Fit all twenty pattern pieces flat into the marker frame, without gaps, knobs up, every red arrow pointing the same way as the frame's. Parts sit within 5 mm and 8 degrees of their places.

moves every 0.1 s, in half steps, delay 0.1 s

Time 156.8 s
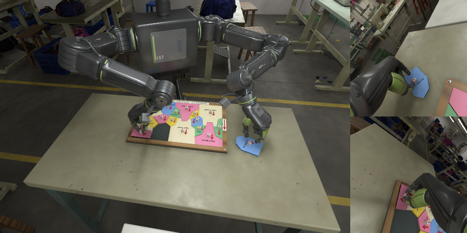C544 R465642381497600501407497537000t515536625i516558626m507544565r489542557l478542552e424567391 L568642366502600498432503573014t515473625i515432626m506456574r490460566l478461559e602591444

R498498500
hold
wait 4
R501500506502498501500 L500508500t500494500i501506500
R502502508503496503500 L500520500
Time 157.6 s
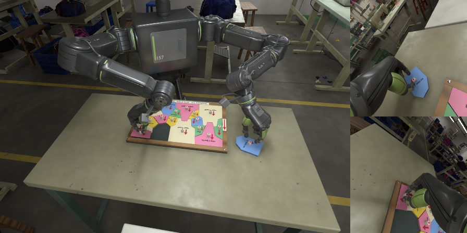C544 R464642381497600501407497537000t515536625i516558626m507544565r489542557l478542552e424567391 L568642366502600498432503573014t515473625i515432626m506456574r490460566l478461559e602591444

R501504506502496501500 L500524500i501506500
R501504504 L500520500t500495500i500506500
R499508502 L500512502t500495500i500506500
R499510502 Lt500495500i500506500
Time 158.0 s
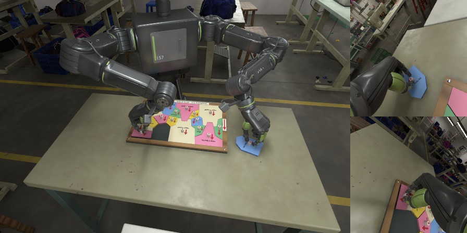C544 R465643382496600503406495535000t515536625i516558626m507544565r489542557l478542552e425568390 L568647366502600498432502573005t515467625i516439626m506456574r490460566l478461559e602593443

R498510500t500508497i502491497 L499500502t500499499i500503499
R498508500 Lt500495498i501506498m500500499r500500499
R496508501 Lt500492497i501509497m500500497r500500497l501500497
Li501508498
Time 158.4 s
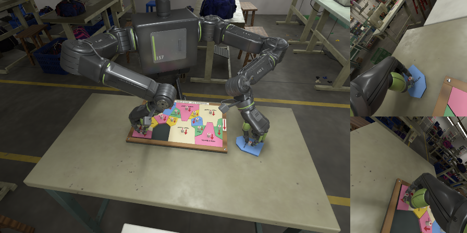C544 R465645382496600503406495535000t515536624i516558626m507544565r489542557l478542552e426569390 L568648366502600498432503573002t515466624i516442626m506456574r490460566l478461559e602594443

Lm500500497r500500497
Li501508497m500500497r500500497l500500498
Lm500500497l500500498
Lm500500497r500500497l500499498
hold
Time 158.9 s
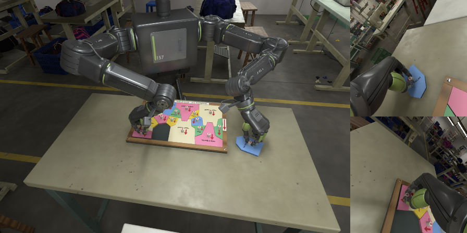C544 R465645382496600503406495535000t515536624i517558626m507544565r489542557l478542552e425569390 L568648366502600498432503573001t515465624i516443626m506456569r491460561l479461555e602594443

Li501507498m500500497r499499498l500499498
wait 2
R498494500 Lt501493498m500500498r500499499l500499499
R500484502
R500480502
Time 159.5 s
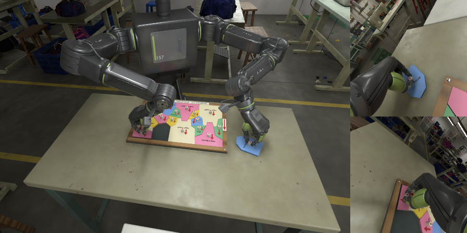C544 R464645382496600503406495535000t515536624i517558626m507544565r489542557l478542552e425569390 L568648366502600498432503573001t515465624i516443626m506456565r490459558l478459553e602594443

R500480502
hold
hold
R499498502
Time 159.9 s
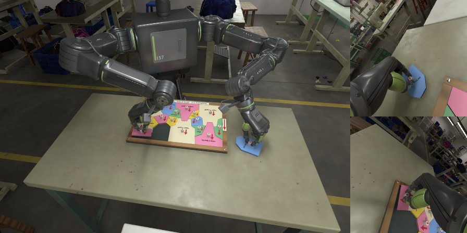C544 R465642382496600503406496535000t515536624i517558626m507544565r489542557l478542552e425567391 L568648366502600498432503573001t515465624i516443626m506456564r490459558l478459552e602594443

hold
Rt502508498
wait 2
R502500508468506504500
R503502514442510508500
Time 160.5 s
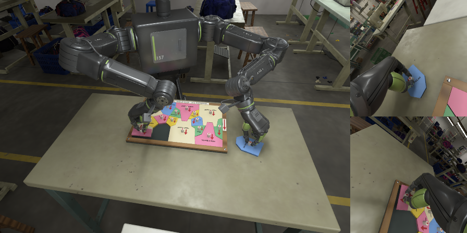C544 R465642382496600503406495535001t516535625i517558626m507544565r489542557l478542552e425567391 L568648366502600498432503573001t515465624i516443626m506456564r490459558l478459552e602594443

R503502512458508504500 L500498502
R501502504
R498508500498500500500e506498500
R498512500
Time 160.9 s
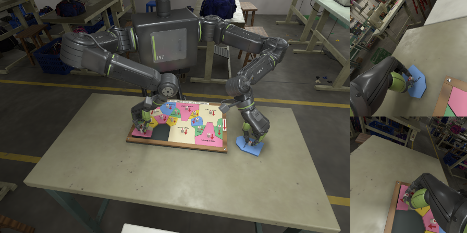C544 R465643383492597475408503540001t516535625i517558626m507544565r489542557l478542552e427564391 L568648366502600498432503573001t515465624i516443626m506456564r490459558l478459552e602594443

R499506504
R500500506502500500500
R499500502508500498500
R498502499512500499500
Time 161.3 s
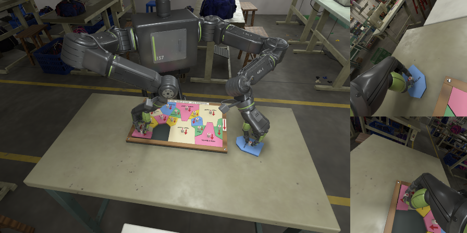C544 R465644383492597475408503540001t516535625i517558626m507544565r489542557l478542552e428564391 L568648366502600498432503573001t515465624i516443626m506456564r490459558l478459552e602594443

R499504496518500500500
R499504494522500499500
R497504495516500500500
R495502497
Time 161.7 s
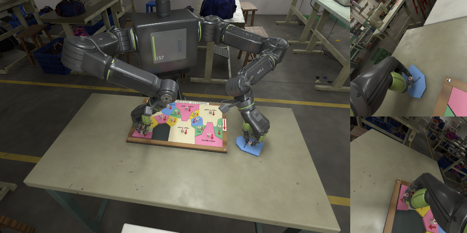C544 R465646382493599488408498540001t516535625i517558626m507544565r489542557l478542552e427567390 L568648366502600498432503573001t515465624i516443626m506456564r490459558l478459552e602594443

R496500501502500500500
hold
hold
hold
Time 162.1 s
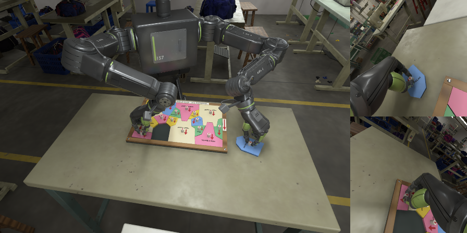C544 R464646382493599492408497540001t516535625i517558626m507544565r489542557l478542552e427568390 L568648366502600498432503573001t515465624i516443626m506456564r490459558l478459552e602594443

R498498500500498500500
R496498501500496500500
R496498501500496500500
R496500499500496500500
hold
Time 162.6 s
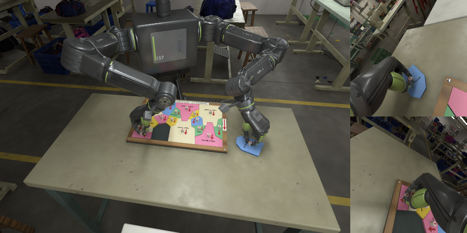C544 R464646382493599492407497538001t516535625i517557626m507544565r489542557l478542552e427568390 L568648366502600498432503573001t515465624i516443626m506456564r490459558l478459552e602594443

hold
hold
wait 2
Rt501505499i500496499 L497480503
R497500503500500498500t500501500i500499500 L490460502500504500500
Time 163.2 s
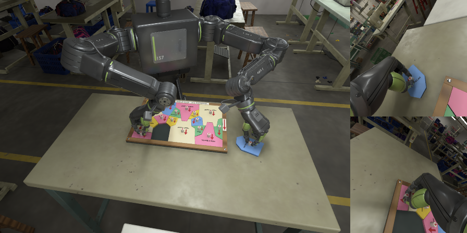C544 R464646382493599492407497537001t515535625i517557625m507544565r489542557l478542552e427568390 L568648366502600498432502573001t515465624i516443626m506456564r490459558l478459552e602594443

Rt500498500i500502500 L467444508500512500500
R496492501t500496500i500504500 L438442515500522500500e494472491
R498454500t500491499i499510499m500500502r500500502l500500502 L406460521500534500500e485476481
R496416501i499509500m500501504r501498503l500498504e488446519 L386482524500544500500e477490475
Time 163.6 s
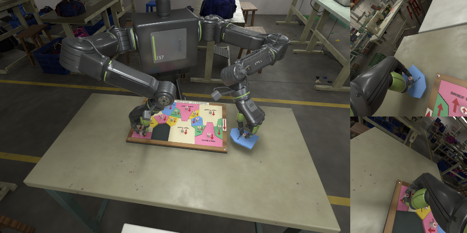C544 R464645382494599492407497537006t515531625i516560626m507544565r489542557l478542552e426567391 L559637368501600498441503581001t515465624i516443626m506456564r490459558l478459552e601590443

R483416498500506498500t500495500i499506500m500500504r501497504l500499503e482434527 L377496528500548500500e470500470
R468436494501512498500t500499500m500500504r500498504l501498503 L377494528500546500500e467498467
R452466487504518499500t500501500r500498503l501499503 L377498528500546500500e460500465
R438486482504522499500m500500502r500500502 L375498527500548500500
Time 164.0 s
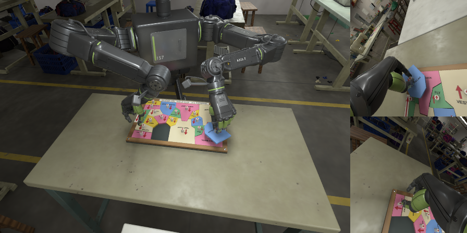C544 R459629381495600493409498542016t515525624i515568625m507544570r490540562l478540556e421556395 L532636374501600498472503596001t515465624i516443626m506456564r490459558l478459552e595588436

R434496481504524499500m499500502r500500502 L377498526500546502500
R434498483504524499500m499500502l500500502 L377498528500546502500
R436498485504524499500m500500502r500500502 L379498528500546500500e437498462
R436498485503526497500m500500502 L382500529500546500500e438500466
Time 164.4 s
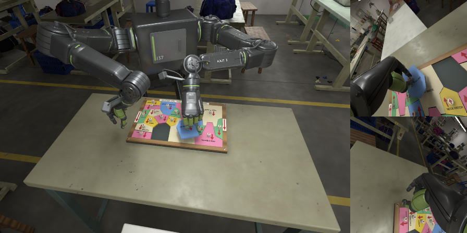C544 R445628376495600497418498558015t515526624i515568625m506544572r490539564l478539559e410558398 L505636380500600498507502600001t515465624i516443626m506456564r490459558l478459552e584589428

R436498485503526497500r500501501 L397506525499540502500e444504473
R438498484503524497500r500501501e463512515 L418514518499532502500
R448498488503520497500m500500501e470506514 L450522513500520502500
R458496490502516500500e478506510 L475524508500510502500
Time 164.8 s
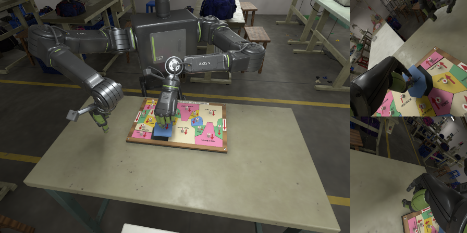C544 R431628372498600501430498572015t515526624i515568625m506544573r490540566l478539560e400561402 L484638384500600497534502594001t515465624i516443626m506456564r490459558l478459552e571589422

R474498494500510500500 L493518506
R487498499500506500500 L500504502
hold
L502498501
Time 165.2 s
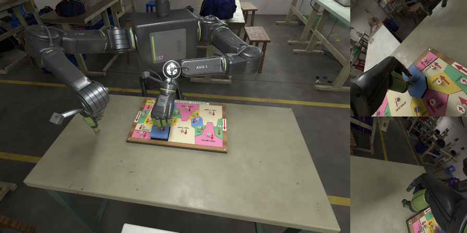C544 R426629371499600502436498577015t515526624i515568625m506544574r490540566l478539560e396562403 L482642385499600498537502593001t515465624i516443626m506456564r490459558l478459552e569592421

hold
hold
hold
hold
R503496503 L503498503
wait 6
L502500501496502501500
L502502501
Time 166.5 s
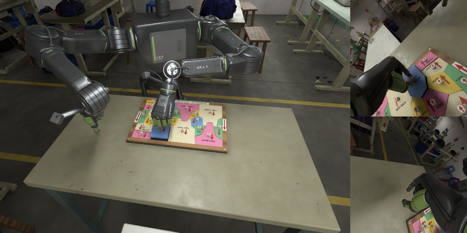C544 R426628371498600502436498577015t515526624i515568625m506544574r490540566l478539560e396562403 L482642385499600498537503593001t515465624i516443626m506456564r490459558l478459552e570592421

L502504501
L500504502498500500500
L500508502
L500510502
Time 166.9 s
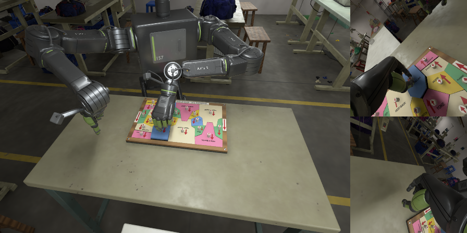C544 R426628371498600502436498577015t515526624i515568625m506544574r490540566l478539560e396562403 L483643385498600496537505593001t515465624i516443626m506456564r490459558l478459552e570593421

L500508502
L500506502
L502504501
L502502501
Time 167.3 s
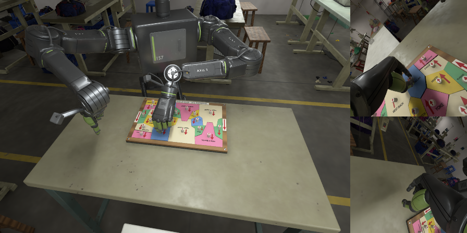C544 R426628371498600502436498577015t515526624i515568625m506544574r490540566l478539560e396562403 L482646385498600496537505593001t515465624i516443626m506456564r490459558l478459552e570594421

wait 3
Lt501496499i501504499
Lt500501500i500501500
L500498502502500500500t500502500i500498500
L501492504t500504500i499496500
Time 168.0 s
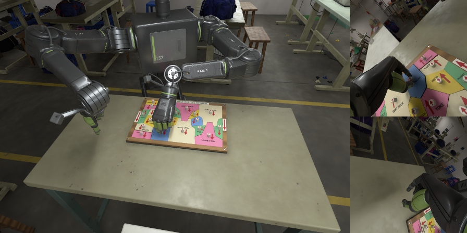C544 R426628371498600502436498577015t515526624i515568625m506544574r490540566l478539560e396562403 L483646385498600496537505593002t515466624i516442626m506456564r490459558l478459552e570595421

L503454503t500509500i499490499m500500502r500500502l500500502
L509416504t500507500l501502503
L534418506t500504500i500494500m500501507r500501506l500501503
L566440508l501502503
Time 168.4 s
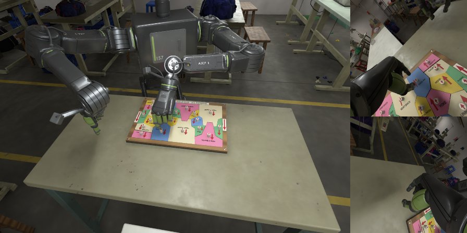C544 R426628371498600502436498577015t515526624i515568625m506544574r490540566l478539560e396562403 L484635385499600496537504593014t515474624i515433625m506456566r490459560l478460555e571590421

L601466510m500499504r500501504l501502503e590484546
L624486510i500501500m500500502r500500502l501501503e609492566
L635496512m500500502r500500502
L633498514m500500502
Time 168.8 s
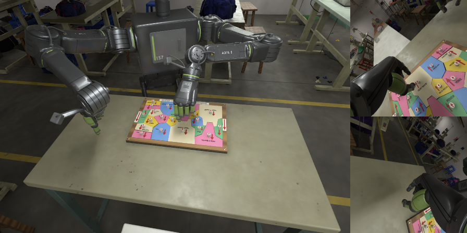C544 R426628371498600502436498577015t515526624i515568625m506544574r490540566l478539560e396562403 L507629386499600496537504593015t515474624i515432626m507456572r490460565l479461558e589585431

L631496513502500500500m500500502l500500501
L633498512
Re502498500 L633500512e568500607
L631498513e552498602
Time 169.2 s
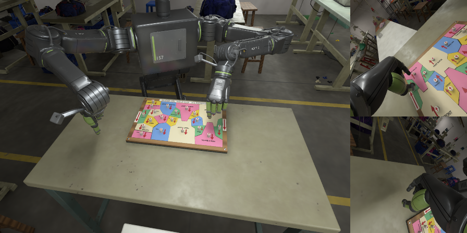C544 R426628371498600502436498577015t515526624i515568625m506544574r490540566l478539560e396562403 L536629389499600497537503593014t515474624i515432626m507457574r490460566l479461559e609587452

L614496511e539500589
L593498508
L557498504
L528498503500500500500
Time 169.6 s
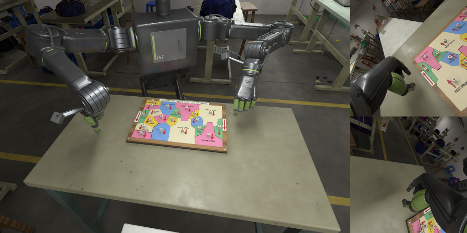C544 R427628371498600502436498577015t515526624i515568625m506544574r490540566l478539560e396562403 L559629391499600497537503593014t515474624i515432626m507457574r490460566l479461559e618587472

L511498501
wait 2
R500498502
L499498502
hold
L499498502
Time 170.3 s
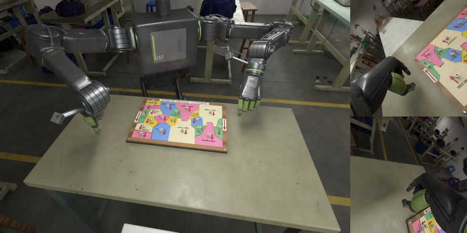C544 R427628371498600502436498577015t515526624i515568625m506544574r490540566l478539560e396562403 L561629391499600497537503593014t515474624i515432626m507457574r490460566l479461559e619588475

L497498503
hold
hold
hold
hold
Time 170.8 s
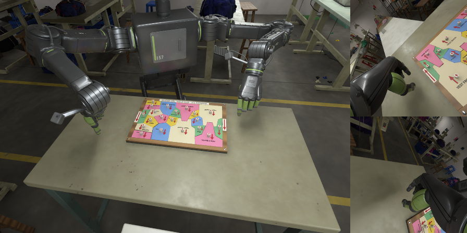C544 R427628371498600502436498577015t515526624i515568625m506544574r490540566l478539560e396562403 L561629391499600497537503593014t515474624i515432626m507457574r490460566l479461559e619588474

hold
hold
hold
hold
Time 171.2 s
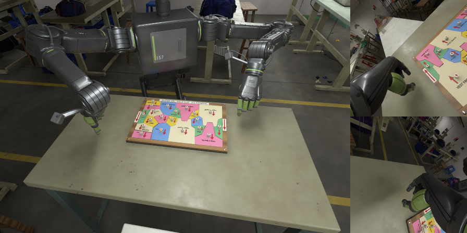C544 R427628371498600502436498577015t515526624i515568625m506544574r490540566l478539560e396562403 L561629391499600497537503593014t515474624i515432626m507457574r490460566l479461559e619588474

hold
hold
hold
hold
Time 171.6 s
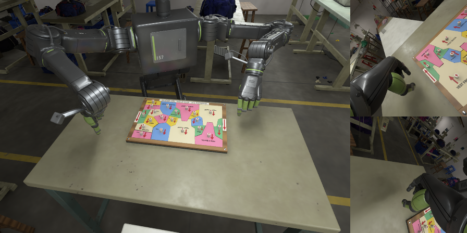C544 R427628371498600502436498577015t515526624i515568625m506544574r490540566l478539560e396562403 L561629391499600497537503593014t515474624i515432626m507457574r490460566l479461559e619588474

done
